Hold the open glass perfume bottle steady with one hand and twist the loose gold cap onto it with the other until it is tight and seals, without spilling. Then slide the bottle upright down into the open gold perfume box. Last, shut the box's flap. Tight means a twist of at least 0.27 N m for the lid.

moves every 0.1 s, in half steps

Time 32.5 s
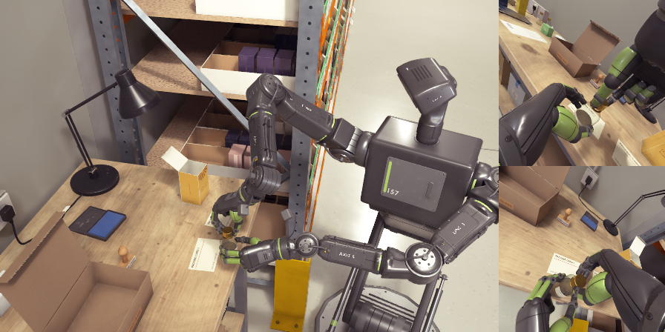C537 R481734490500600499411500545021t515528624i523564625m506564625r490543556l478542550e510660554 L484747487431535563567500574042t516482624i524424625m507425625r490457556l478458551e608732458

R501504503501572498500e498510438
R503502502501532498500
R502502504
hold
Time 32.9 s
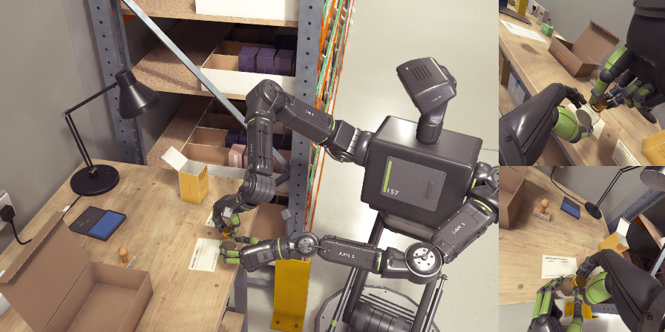C537 R481734491500600500424500564021t514528624i523564625m506564625r490543556l478542550e510660546 L484747487431535563567500574042t515482624i524424625m507425625r490457556l478458551e608732458

R503502502501500498500t503525492i499488496m500491497
Rt501512497i500495498m500496498
R503502499501498498500t500499500i500501500m500501500
R503502499t500498500i499503500m500503500 L504500498
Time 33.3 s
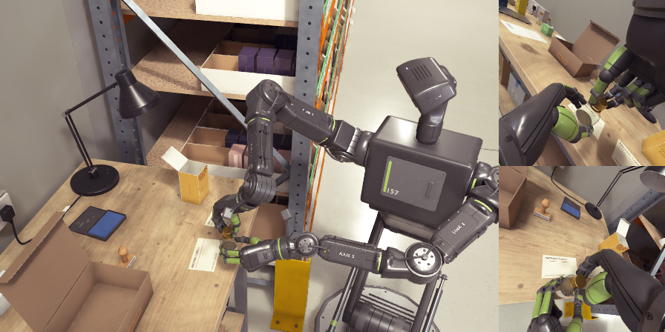C537 R481734490500600500423500564024t514526624i523564625m506565625r490543556l478542550e510660546 L484747487431535563567500574042t515482624i524424625m507425625r490457556l478458551e608732458

R504502500499496497500t500496500i499505500m500504500
R504502500499468497500t501495499i500507500m500507500r500499502l500499501e481522535 Lt501471492
R503498499500428500500t501495500m500505501r500498506l501498505
R502496501499404502500t501498500r500499505l500498504e477534596
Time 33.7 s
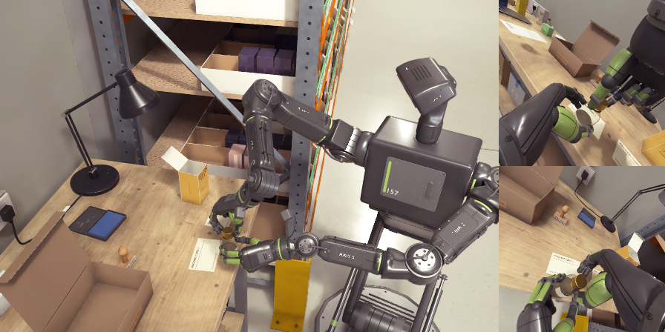C537 R481734490500600501406500533035t515521624i523571625m506572625r490541559l478540553e507663553 L484747487431535563567500574042t516482624i524424625m507425625r490457556l478458551e608732458

R503496502497396501500i501501500r500499503l501499506
R504498500498394499500r500500502
R504498500500394500500r500500502l501500504
R503498499499398502500r500500502l500500502
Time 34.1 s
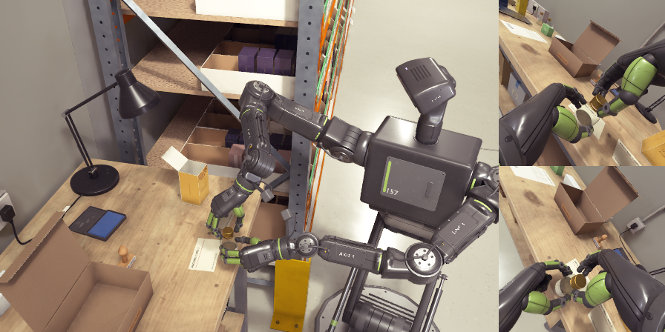C537 R481735491501600501410501457035t515521624i524572625m506572626r490541562l479539558e503675575 L484747487431535563567500574042t516482624i524424625m507425625r490457556l478458551e608732458

R503498499499400502500r500500502l500500502
R502496501499404502500r500500502
R502498501501408503500r500500502
R502500501501410503500
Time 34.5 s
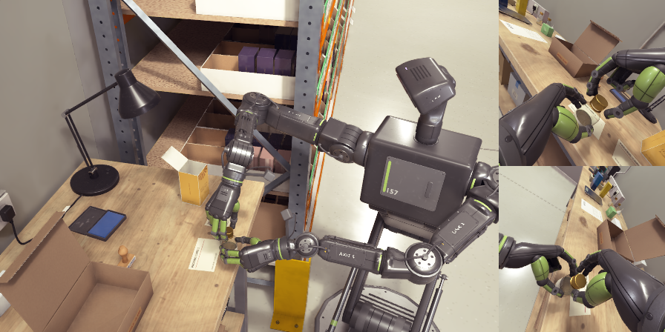C537 R481735491500600501459501409035t515521624i524572625m506572626r490541565l479539560e502691587 L484747487431535563567501574042t516482624i524424625m507425625r490457556l478458551e608732458

R503498499500412500500r500499501
R502498501500414500500r500499501e492498481
R503496499499436502500
R503498499497470501500
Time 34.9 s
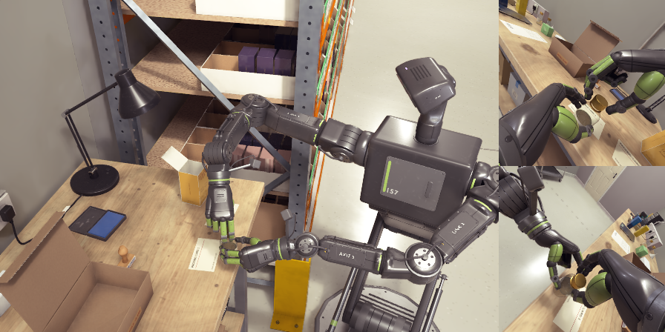C537 R481735490500600500509500400035t515521624i524572625m506572626r490540566l479539560e501691585 L484747487431535563567500574042t516482624i524424625m507425625r490457556l478458551e608732458

hold
hold
hold
hold
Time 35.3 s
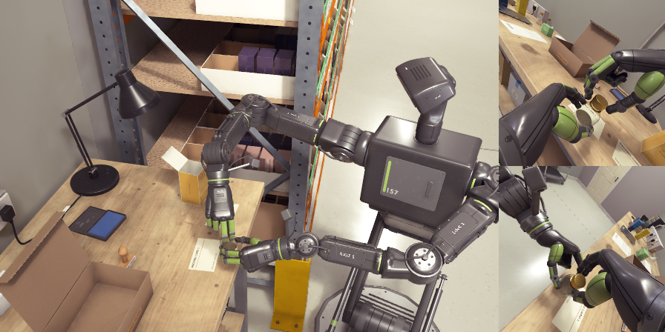C537 R481735490500600500510500401035t515521624i524572625m506572626r490540566l479539560e501691584 L484747487431535563567500574042t516482624i524424625m507425625r490457556l478458551e608732458

Rt500505500i500496500m501494499
R503498502502502501500 Lt502471492i498516497
Rt500505500m500495500
R502498501500508500500t500504500i500496500m500496500
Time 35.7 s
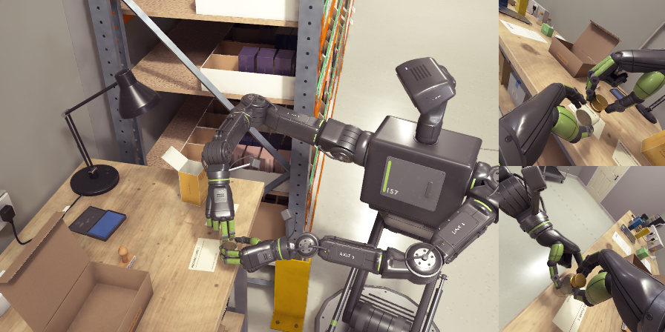C537 R481735490500600500509500400027t515525624i524568625m506566625r490540566l479539560e501691584 L484747487431535563567501574042t516482624i524424625m507425625r490457556l478458551e608732458

R502498501500538500500t500499500m500496500
R503498502500570500500i500496500m500495500
R504498500500586500500t500502500i500501500m500499500
R504498500500588500500t501515497i499495499m499495498r500500498l500500499e502492501
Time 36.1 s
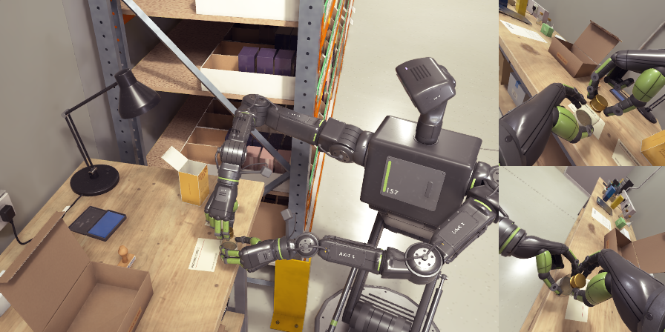C537 R481735491500600501459501409025t514525625i524566625m506564626r490540566l479539560e502693588 L484747487431535563567501574042t516482624i524425626m507425625r490457556l478458551e608732458

R504498500500588500500t503527492i498490497m499490495r500500497l500500497
R503498499500592500500t504532488i498486495m499486493l501500497
R503498499500596500500t504529488r500500497e501426444
R503500499500602500500t503530489i498484495m500485494r500500497l501501498
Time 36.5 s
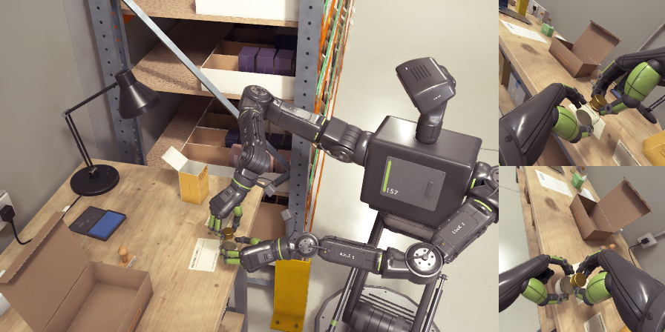C537 R481735491500600500411500455020t515529624i524566625m505563624r490540562l479540557e502682581 L484747487430535563567500574042t516482624i524424626m507425625r490457556l478458551e608732458

R503500499501606498500t503529489l500500498
R502498501503590499500m500486494r500500497l500500498
R503500499502568501500i498485495r500500497l500500498
R503500502500554500500
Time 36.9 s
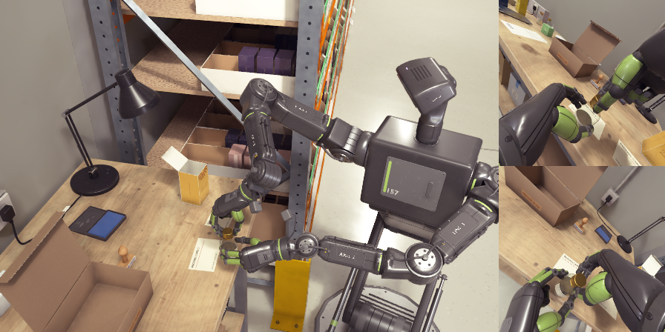C537 R481735491500600500401500514020t514528624i524565625m506562625r491540559l479540554e505668563 L484747486430535563567500574042t516482624i524424626m507425625r490457556l478458551e608732458

R503500502501550498500r500501498l500501498
R502500501501550498500e505492449
R503500499503550499500t507530489l500501498
R502500501503550499500t510530489i498487496r499501499
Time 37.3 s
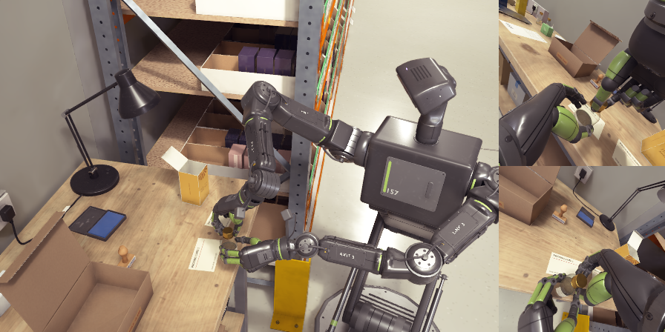C537 R481735490500600500412500548020t509528624i524563624m506564625r491541557l478541552e506665553 L484747487431535563567501574042t516482624i524424626m507425625r490457556l478458551e608732458

R503500502501548498500
R503500502500534500500t513530489m499483493r499501499l500501499
R503498502500514500500t515530489r500501499
hold
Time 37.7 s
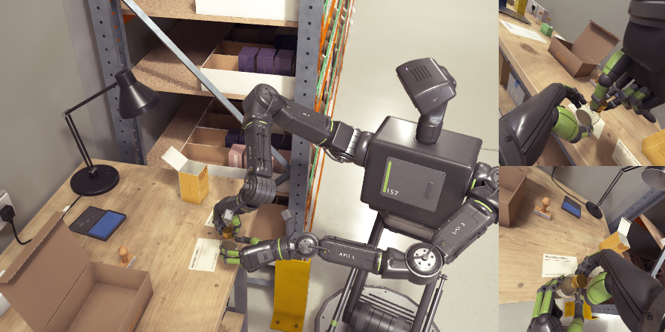C537 R481735491500600500423500564018t507529623i525562625m506564625r490542556l478542551e507664547 L484747487431535563568501574042t516482624i524424626m507425625r490457556l478458551e608732458

Rt517530489i496488496r500502499
R502498501500502500500
R502498501500520500500t518530488
R503498499500538500500i497486495m499487494
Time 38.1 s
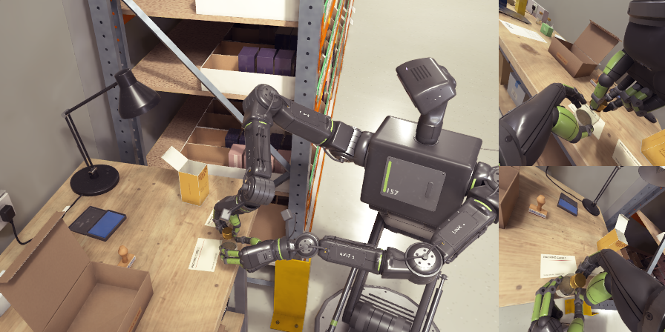C537 R481735491500600500429500571017t510529624i524564625m506560624r490543556l478542551e507664546 L484747487431535563567501574042t516481624i524424626m507424625r490457556l478458551e608732458

R501500498500532500500
R499500497500516500500t515529488i497483494m500493497
Rt513527489i496480493m500499500 Lt499474493i498519496m499515496
hold
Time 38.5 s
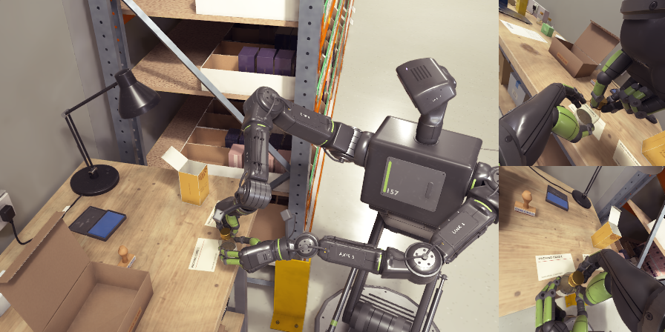C537 R482735491501600500437500578012t513532623i524566626m505554622r490543556l478542551e508664543 L484747486431535563567500574042t518480624i524422626m507424626r490457556l478458551e608732458

R502498501500500500500
hold
Lt498474493
hold
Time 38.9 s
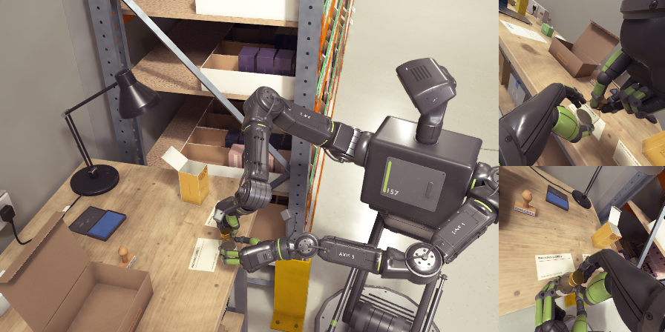C537 R482735491501600501437500577013t513533623i523567626m505554622r490543556l478542551e508664543 L484747487431535563567500574042t518480624i524422626m507424626r490457556l478458551e608732458

R502498501500500500500
Rt513526489i498479492m501500500
hold
Lt497474493
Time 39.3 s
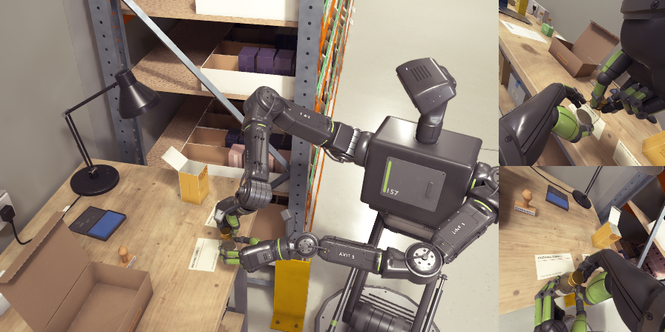C537 R482735491501600501436500577013t513533623i524567626m506555622r490543556l478542551e508664543 L484747487431535563567500574042t518480624i524423626m507424626r490457556l478458551e608732458

hold
R500498500499500502500t507515495i497488496
R497500498499496502500t501501500i500499500
R495500497497492501500t500498500i500502500m500502500
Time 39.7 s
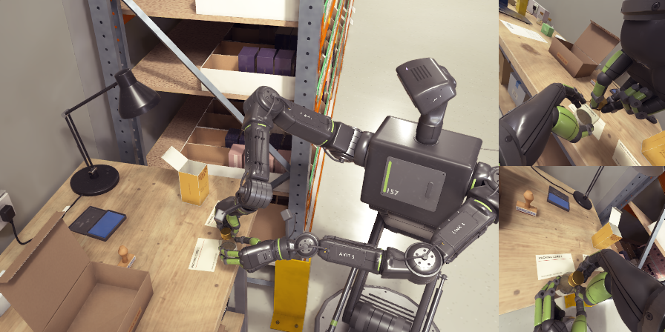C537 R482735491501600501435500576014t513532623i524567626m506555622r490543556l478542551e508664543 L484747487431535563567500574042t517480624i524423626m507424626r490457556l478458551e608732458

R497500498497490501500t501496500i500504500m500504500
R498498499499486502500t502492500i500509500m500514502r500499502l500499501
R498498499499486502500t503489501i499509500m500520503r500498504l500498504
R501498498500486500500t503489501i500503500m500521503r500496505l501497504
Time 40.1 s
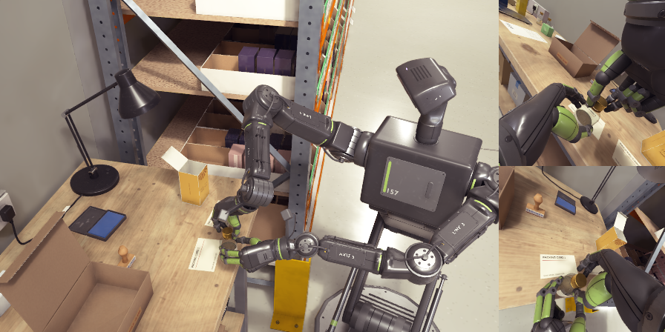C537 R481735491501600500428500569036t514522624i524576626m506570624r490542558l478541553e508664545 L484747487431535563567500574042t515481624i524424626m507425626r490457556l478458551e608732458

R503496499500486500500t502494501r500498506l501498505
R503496502500488500500t500499501i500498500m500502501r500500504l501500503
Rt500502500m500497500r500500504l500500503
Rm500496500r500500502l500500503
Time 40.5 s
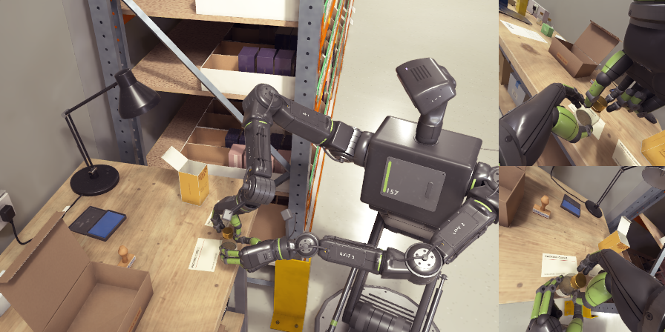C537 R481735491501600500424500565041t515519625i524574626m506576625r490540564l478539557e507664547 L484747487430535563567501574042t515481624i524424626m507425626r490457556l478458551e608732458

Rr500500502l500500502
Rm500499500r500500502
R503496499500496500500t500504500i500494500m500495500l501500501
R502494497499492502500
